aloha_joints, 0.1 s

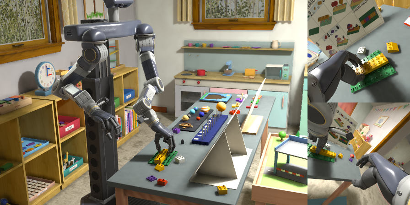R joints -16 -45 50 121 61 -32 -30, 325 -381 873, 40 -3 -92, 90 -16 40, 46, tips 15 17 124, 24 77 125, 6 78 126, -10 40 66, -22 39 59. L joints -45 49 -33 36 -13 -75 90, 478 -202 767, 3 -5 -100, -96 -28 -1, 25, tips 15 -25 124, 25 -64 125, 6 -65 125, -10 -43 56, -22 -42 51. Torso joints 590. Base. Camera 1348 -1513 1444, -56 79 -27, 82 57 -3
[-0.789, 0.852, -0.580, 0.637, -0.235, -1.301, 1.572, 0.26, 0.015, -0.025, 0.124, 0.025, -0.064, 0.125, 0.006, -0.065, 0.125, -0.010, -0.043, 0.056, -0.022, -0.042, 0.051, -0.274, -0.790, 0.865, 2.119, 1.060, -0.565, -0.528, 0.48, 0.015, 0.017, 0.124, 0.024, 0.077, 0.125, 0.006, 0.078, 0.126, -0.010, 0.040, 0.066, -0.022, 0.039, 0.059, 0.590, 0.000, 0.000, 0.000]

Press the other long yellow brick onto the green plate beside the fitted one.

[-0.796, 0.852, -0.578, 0.604, -0.227, -1.278, 1.578, 0.11, 0.018, -0.056, 0.112, 0.022, -0.048, 0.120, 0.005, -0.050, 0.119, -0.010, -0.043, 0.056, -0.022, -0.042, 0.051, -0.279, -0.785, 0.872, 2.118, 1.056, -0.572, -0.523, 0.48, 0.015, 0.016, 0.125, 0.024, 0.077, 0.125, 0.006, 0.078, 0.126, -0.010, 0.040, 0.066, -0.021, 0.039, 0.059, 0.589, 0.000, 0.000, -0.001]
